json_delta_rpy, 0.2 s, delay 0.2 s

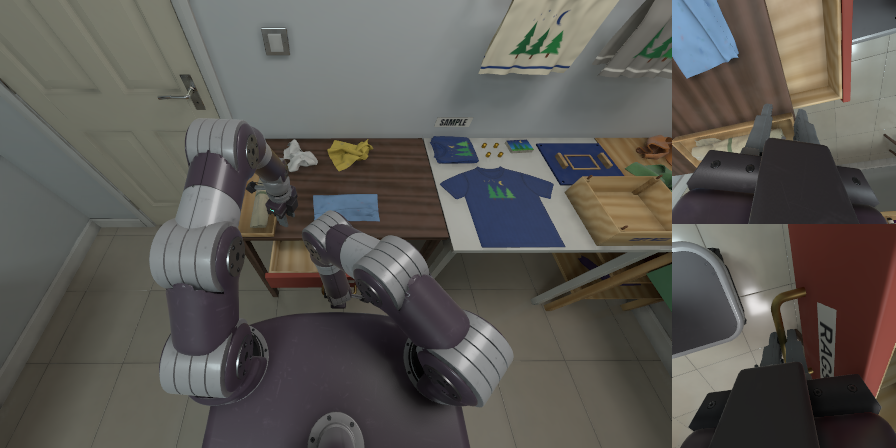R 318 -7 673, 28 0 -96, 96 0 28, 10. L 497 162 904, 1 0 -100, -91 43 -1, 32. Base. Head 0 57. Camera 13 1 1627, 54 0 -84, 0 -100 0

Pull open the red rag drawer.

{"right": {"position": {"x": -4.7, "y": 0.0, "z": 0.0}, "grip": 0.09}}
